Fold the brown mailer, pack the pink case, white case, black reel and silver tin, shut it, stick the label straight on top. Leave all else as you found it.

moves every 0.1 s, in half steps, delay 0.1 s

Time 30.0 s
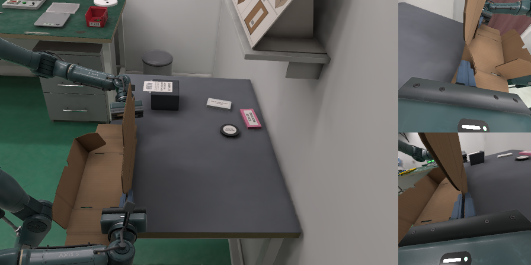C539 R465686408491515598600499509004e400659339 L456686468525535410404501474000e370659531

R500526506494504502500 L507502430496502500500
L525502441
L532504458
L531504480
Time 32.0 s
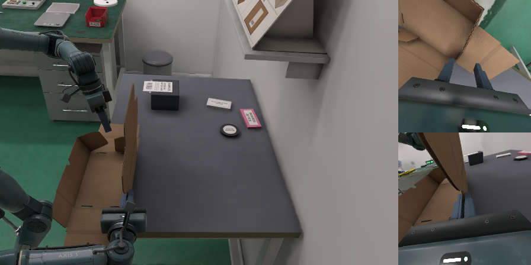C539 R465686409492515599600499508004e399659338 L441674466534593487475522594046e384639536

L505496476531524476500e527508471
L506500490512510491500
hold
hold
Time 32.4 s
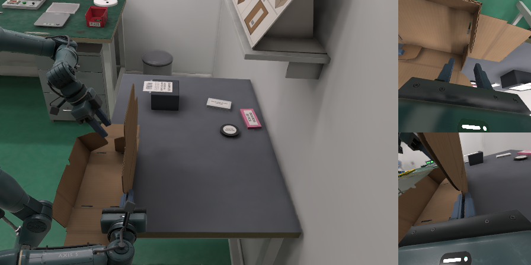C539 R465686409492515599600499508004e399659338 L442672461550587502498500600046e391640530

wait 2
L504504502
hold
L504504502
hold
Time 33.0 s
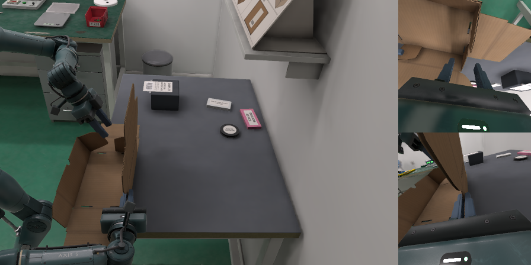C539 R465686409492515599600499508004e399659338 L442673461550587501498500600046e391640530

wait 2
R498524504494500502505 L496550498500496504500
L490596496500496508500
L492604498498496510500
L504578500498498510500
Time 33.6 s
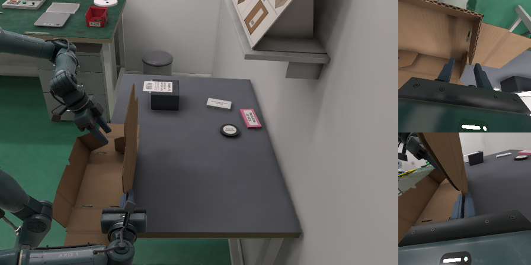C539 R465686409492515599600500508005e400659339 L441679461548588502496500600046e389643529

L522550501498500508500
L536528502500502508495
L540518502
L536518502500500502495
